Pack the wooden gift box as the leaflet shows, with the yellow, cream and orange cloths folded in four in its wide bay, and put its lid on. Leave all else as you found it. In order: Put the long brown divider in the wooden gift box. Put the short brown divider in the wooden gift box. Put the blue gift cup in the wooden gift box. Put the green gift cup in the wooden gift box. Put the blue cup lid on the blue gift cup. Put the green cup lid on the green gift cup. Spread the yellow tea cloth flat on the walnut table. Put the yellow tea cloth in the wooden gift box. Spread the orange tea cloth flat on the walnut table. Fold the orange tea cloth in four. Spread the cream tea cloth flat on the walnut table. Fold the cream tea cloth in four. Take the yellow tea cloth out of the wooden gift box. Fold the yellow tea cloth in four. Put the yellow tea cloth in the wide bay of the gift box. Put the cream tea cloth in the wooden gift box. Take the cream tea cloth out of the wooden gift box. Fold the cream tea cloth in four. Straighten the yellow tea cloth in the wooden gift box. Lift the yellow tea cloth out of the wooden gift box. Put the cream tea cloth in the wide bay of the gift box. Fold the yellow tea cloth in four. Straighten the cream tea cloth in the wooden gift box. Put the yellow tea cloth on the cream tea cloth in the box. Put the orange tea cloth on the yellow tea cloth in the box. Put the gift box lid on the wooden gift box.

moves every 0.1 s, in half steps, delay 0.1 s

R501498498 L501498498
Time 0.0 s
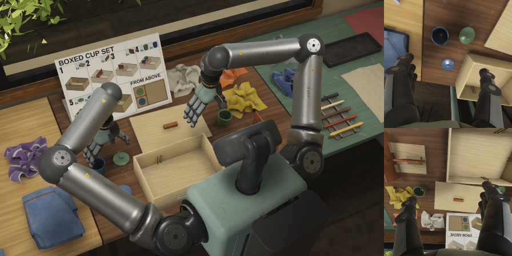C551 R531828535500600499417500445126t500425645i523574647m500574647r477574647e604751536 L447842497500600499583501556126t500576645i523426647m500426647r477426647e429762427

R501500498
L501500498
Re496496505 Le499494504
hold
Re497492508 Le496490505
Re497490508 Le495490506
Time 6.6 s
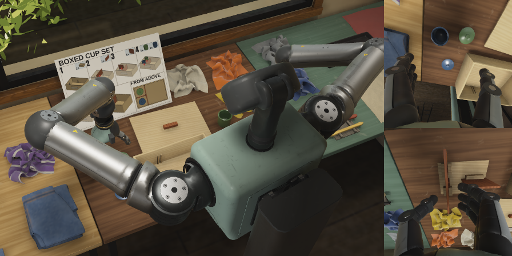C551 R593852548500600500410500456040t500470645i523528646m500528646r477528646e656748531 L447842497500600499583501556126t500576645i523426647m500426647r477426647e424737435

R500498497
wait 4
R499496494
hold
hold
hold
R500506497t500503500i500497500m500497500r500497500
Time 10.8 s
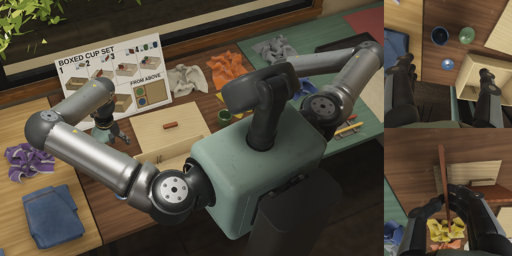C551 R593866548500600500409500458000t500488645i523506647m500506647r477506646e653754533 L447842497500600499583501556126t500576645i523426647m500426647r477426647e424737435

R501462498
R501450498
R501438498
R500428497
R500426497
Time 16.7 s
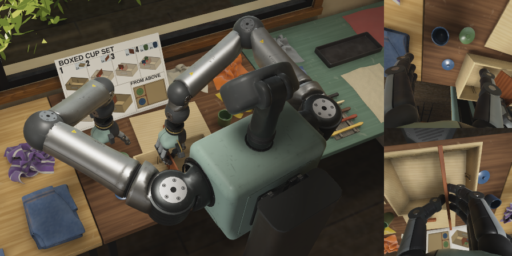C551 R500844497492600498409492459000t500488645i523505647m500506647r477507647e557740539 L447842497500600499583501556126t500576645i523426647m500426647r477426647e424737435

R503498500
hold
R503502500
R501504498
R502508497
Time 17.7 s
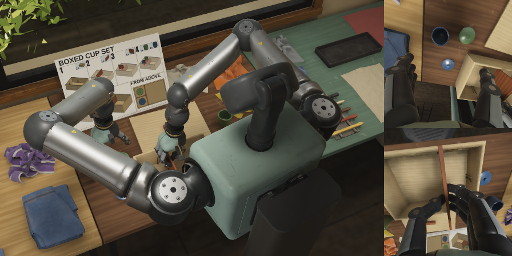C551 R499848497492600497409491459000t500488645i523505647m500506647r477507647e557743539 L447842497500600499583501556126t500576645i523426647m500426647r477426647e424737435

R501514498
R503514500
R503512500
R503512500e494506495
R504512498e494506495
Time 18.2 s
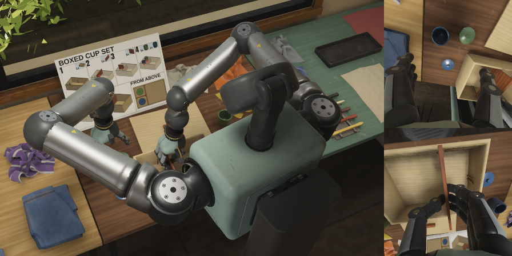C551 R499852497492600497409491459000t500488645i523505647m500506647r477507647e556746539 L447842497500600499583501556126t500576645i523426647m500426647r477426647e424737435

R504512498e497510498
R502512497e497510500 Le504496508
R501512498
R503510500
R503508500
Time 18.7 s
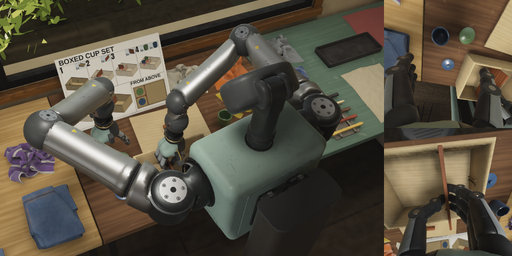C551 R500856496492600497409491459000t500488645i523505647m500506647r477507647e555748539 L447842497500600499583501556126t500576645i523426647m500426647r477426647e424737435

hold
R503500500
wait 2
R503500500
R503504500
R503510500
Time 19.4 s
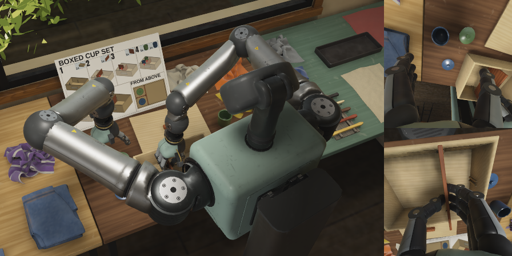C551 R499857496491600497409491459000t500488645i523505647m500506647r477507647e555749539 L447842497500600499583501556126t500576645i523426647m500426647r477426647e424737435

R501512498
R501512498
R501512498
R503512500
R503512500
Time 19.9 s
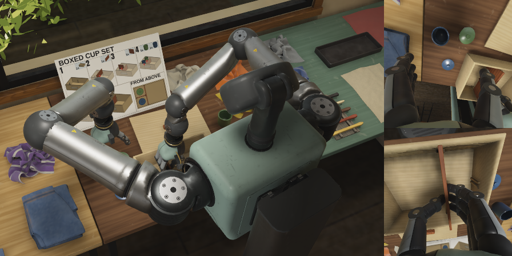C551 R499860496492600497409491459000t500488645i523505647m500506647r477507647e554751538 L447842497500600499583501556126t500576645i523426647m500426647r477426647e424737435

R501512498
R501514498
R503514500
R503512500
R503510500
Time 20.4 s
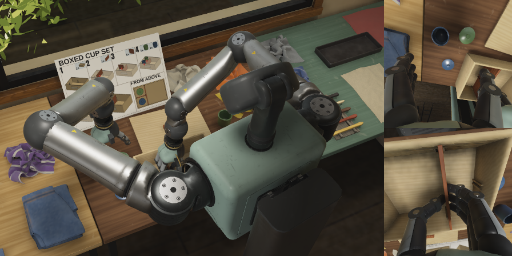C551 R499865496492600497409491459000t500488645i523505647m500506647r477507647e554754538 L447842497500600499583501556126t500576645i523426647m500426647r477426647e424737435

R501508498
R501506498
R503504500
hold
hold
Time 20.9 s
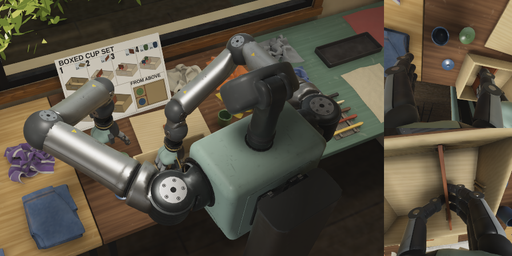C551 R499867496492600497409491459000t500488645i523505646m500506647r477506646e554756538 L447842497500600499583501556126t500576645i523426647m500426647r477426647e424737435

R501504498
R501506498
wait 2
Rt500510497i500495498m500493497r500494498
Rt500499500i500499500m500499500r500499500
Ri500501500m500501500r500501500
hold
Rt500500499i500501500m500501500r500501500
Ri500502500m500501500r500502500
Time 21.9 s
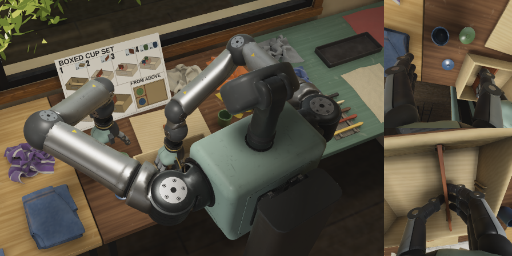C551 R499868496492600497409491459004t500486645i523507647m500507647r477508647e554756538 L447842497500600499583501556126t500576645i523426647m500426647r477426647e424737435

Rt500496500i500506500m500506500r500506500
Rt500491500i500511500m500511500r500510500
Rt500488500i500512500m500512500r500511500
Rt500492500
Rt500497500
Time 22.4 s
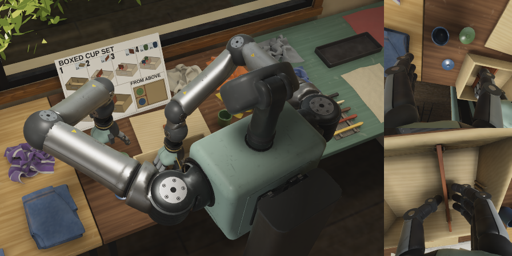C551 R499868496492600497409491459025t500476645i523518647m500518647r477519647e554756537 L447842497500600499583500556126t500576645i523426647m500426647r477426647e424737435

Rt500501500
Rt500502500
Rt500502500
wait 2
R503484500
R503468500e499472502
R503450500e503462502 Le502502504
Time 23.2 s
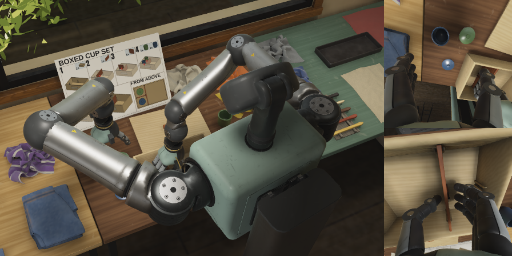C551 R499865496491600497409491459025t500477645i523520647m500520647r477520647e554753538 L447842497500600499583501556126t500576645i523426647m500426647r477426647e424737435

R506440499500498500500
R513438506500494500500
R524446511500486500500
R535464520500478500500
R547486524500472500500
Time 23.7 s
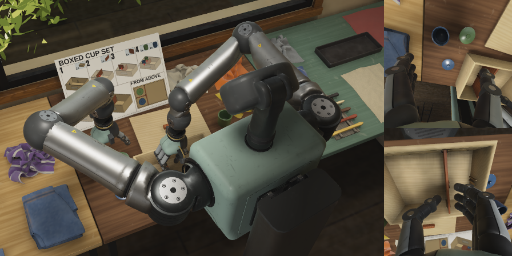C551 R502851498491600497412491454025t500478645i523520647m500520647r477520647e558745540 L447842497500600499583500556126t500576645i523426647m500426647r477426647e424737435

R553496529501468498500e544480519
R552498528501466498500
R552498528500466500500
R553498529500466500500
R553498529500466500500
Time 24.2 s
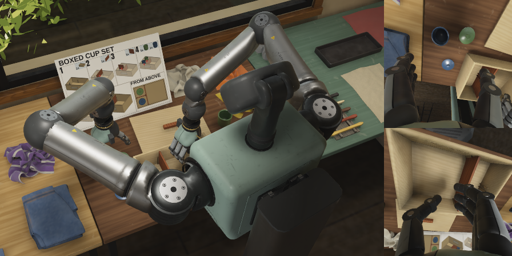C551 R516850506493600495431491428025t500478645i523520647m500520647r477520647e574739547 L447842497500600499583501556126t500576645i523426647m500426647r477426647e424736435

R553498529500466500500
R552498528500468500500e551486510
R552498528501468498500e543484506
R552498528501466498500e546488506
R552498528500466500500
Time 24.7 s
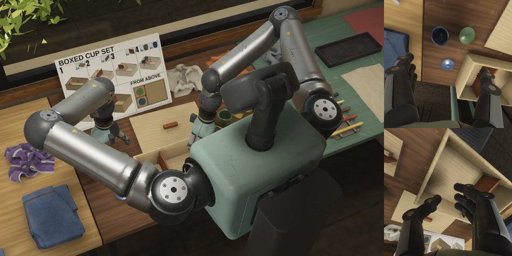C551 R531849514495600493458491410025t500478645i523520647m500520647r477520647e589736549 L447842497500600499583501556126t500576645i523426647m500426647r477426647e424736435

R552498528500468500500e561510507
R550496530501468498500e559514506
R552498528501466498500e554512502
R550498530500466500500e561516500
R552498528500466500500e562512498
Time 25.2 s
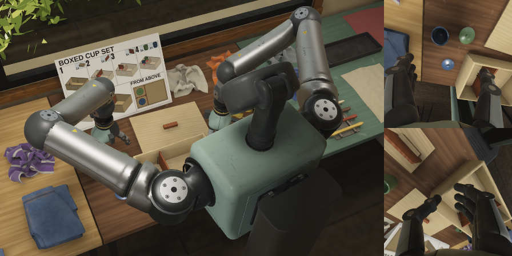C551 R545849522498600491489491401025t500478645i523520647m500520647r477520647e606738550 L447842497500600499583501556126t500576645i523426647m500426647r477426647e424737435

R550498527501468498500e549506496
R550496527501468498500e553514494
R552496528501466498500e555514492
R552498528501466498500
R550498527500468500500
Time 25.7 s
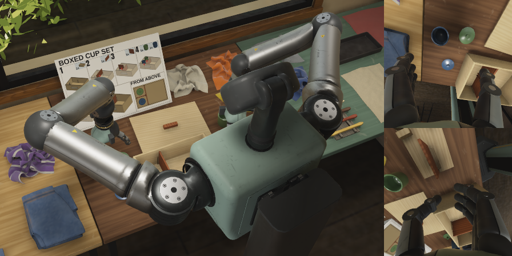C551 R559848530501600491520491402025t500478645i523520647m500520647r477520647e622741548 L447842497500600499583501556126t500576645i523426647m500426647r477426647e424736435

R547500524500470500500
R540502521501476498500
R530508516501482498500
R523514513500488500500e522520495
R517518508e518524496
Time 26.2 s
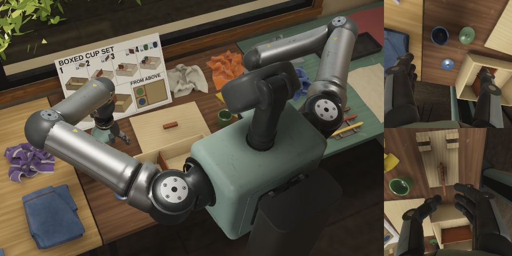C551 R570850536503600492542491410025t500478645i523520647m500520647r477520647e632743545 L447842497500600499583501556126t500576645i523426647m500426647r477426647e424737435

R512518504
R506512502
hold
hold
hold
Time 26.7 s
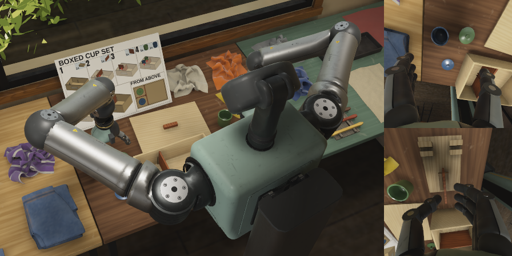C551 R572853538503600491543491410025t500478645i523520647m500520647r477520647e633745545 L447842497500600499583501556126t500576645i523426647m500426647r477426647e424736435

hold
hold
R498498496
hold
hold
R500498497
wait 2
R498508499
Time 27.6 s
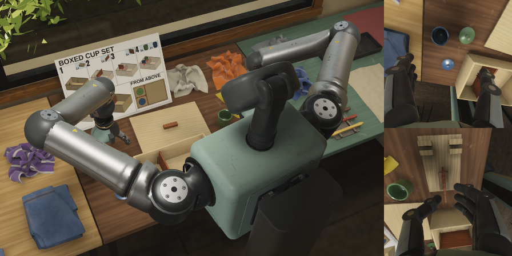C551 R571853537503600492543491410025t500478645i523520647m500520647r477520647e632745545 L447842497500600499583501556126t500576645i523426647m500426647r477426647e424736435

R498520499
R501530498
R501534498502502501500e495524503
R500536497e494534501
R500534497500502500500e493530502
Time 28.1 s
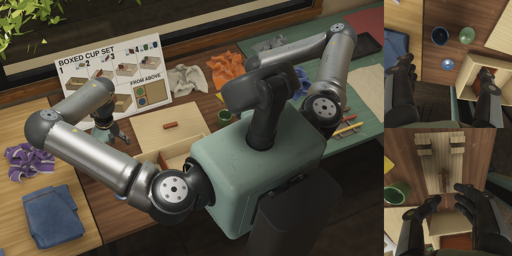C551 R571860537503600492543491410025t500478645i523520647m500520647r477520647e631749546 L447842497500600499583501556126t500576645i523426647m500426647r477426647e424736435

R501526498
R501518498
R501510498
R500502497
hold
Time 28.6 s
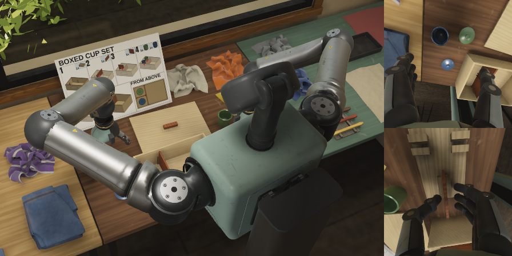C551 R571867537503600492542491410025t500478645i523520647m500520647r477520647e630754546 L447842497500600499583501556126t500576645i523426647m500426647r477426647e424737435

hold
Rt500501500i500498500m500497500r500498500
Rt500505500i500495500m500494500r500495500
Ri500495500r500495500
Rt500505500i500495500m500494500r500495500
Rt500505500i500494500m500494500r500494500
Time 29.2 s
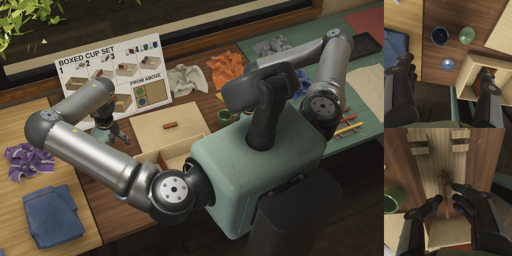C551 R571867537503600492542491410015t500482645i523516647m500515647r477516647e630754546 L447842497500600499583501556126t500576645i523426647m500426647r477426647e424737435

Rt500505500i500495500m500494500r500494500
Rt500505500i500494500m500494499r500494500
Rt500505500i500494499m500494499r500494499
Rt500505500i500494500m500494500r500494500
Rt500501500i500497500m500499500r500497500
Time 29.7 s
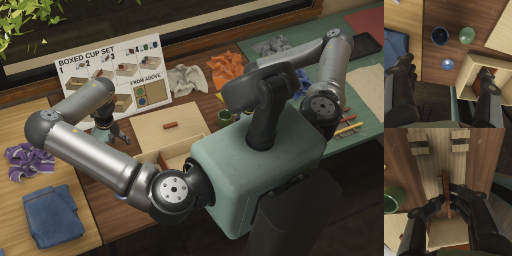C551 R571867537503600492542491410003t500487645i523508647m500508647r477508647e630754546 L447842497500600499583501556126t500576645i523426647m500426647r477426647e424737435

Rt500508496i500497498m500496498r500497498
Rt500515492i500493496m500493496r500493496
Rt500521489i500491495m500489495r500491495
Rm500490495
Ri500490496m500489495r500490496
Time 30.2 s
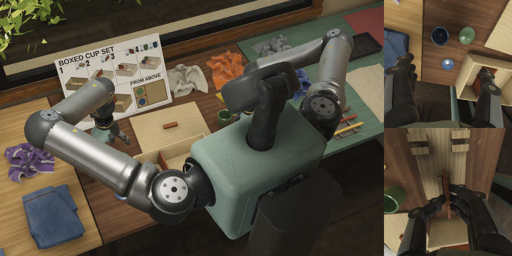C551 R571867537503600492542491410000t500489644i523507646m500507646r477507646e630754546 L447842497500600499583501556126t500576645i523426647m500426647r477426647e424737435

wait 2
R501486498
R501474498
R501462498
R501450498
R500436500
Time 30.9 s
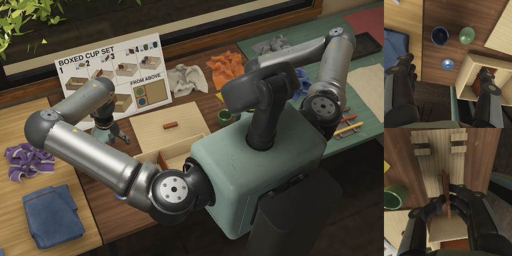C551 R572862537503600492542491410000t500489644i523507646m500507646r477507646e632752545 L447842497500600499583501556126t500576645i523426647m500426647r477426647e424737435

R500426497
R500424497e512464494
R497428495
R481444488
R465462477e459470513
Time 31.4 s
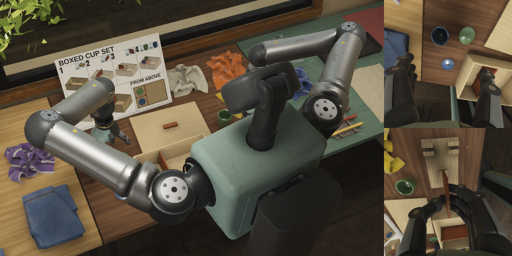C551 R570841537503600492542492410000t500489644i523507646m500507646r477507646e635742544 L447842497500600499583501556126t500576645i523426647m500426647r477426647e424737435

R449480468e435466520
R437494460e423476523
R434500458
R432500457
R434498458
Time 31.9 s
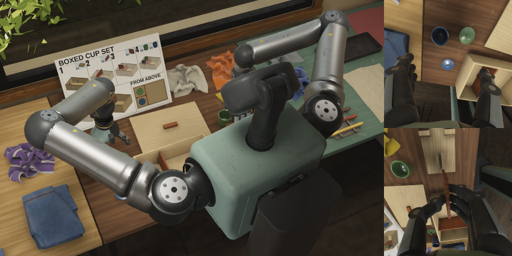C551 R555838528504600492542491410000t500489644i523507646m500507646r477507646e615737549 L447842497500600499583501556126t500576645i523426647m500426647r477426647e424737435

R434498458
R435498459
R435498459e414496499
R434500458500498500500
R434500458
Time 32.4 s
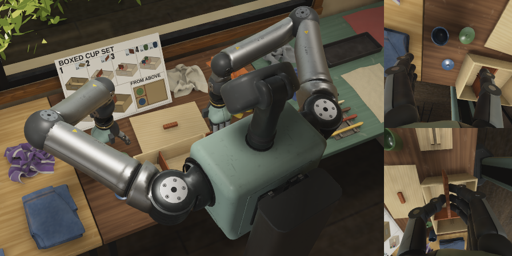C551 R536838517504600492542491410000t500489644i523507646m500507646r477507646e592736550 L447842497500600499583501556126t500576645i523426647m500426647r477426647e424736435

R434500458
R435498459
R437498460
R438498459
R435498456e429500474
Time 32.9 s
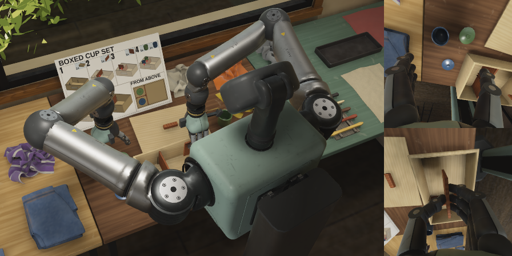C551 R518838506504600492542491410000t500489644i523507646m500507646r477507646e571738545 L447842497500600499583501556126t500576645i523426647m500426647r477426647e424736435

R435500459499498502500e431500471
R437500460
R437500460
R445504467
R452506470
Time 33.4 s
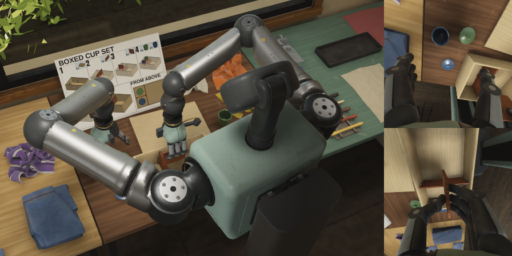C551 R499839496504600492543491410000t500489644i523507646m500507646r477507646e553739537 L447842497500600499583501556126t500576645i523426647m500426647r477426647e424736435

R463510476
R469512481
R479510488
R486506492
R494502495
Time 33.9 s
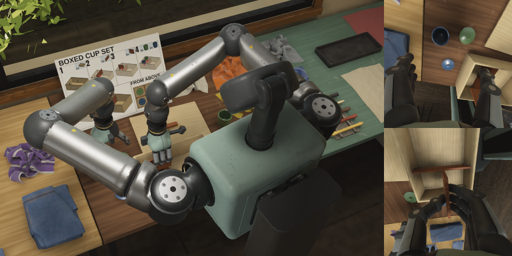C551 R490842491504600492543491410000t500489644i523507646m500507646r477507646e545742531 L447842497500600499583501556126t500576645i523426647m500426647r477426647e424736435

hold
hold
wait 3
R506500499
hold
R504498501
